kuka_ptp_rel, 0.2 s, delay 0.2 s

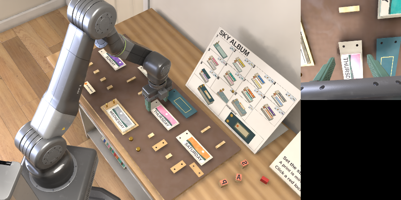R joints 34 45 94 0 41 101, 411 -316 63, 0 0 -100, 71 -71 0, 72. Torso joints 473. Base. Camera -429 -420 1208, 59 9 -80, 15 -99 0

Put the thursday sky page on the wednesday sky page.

; hold
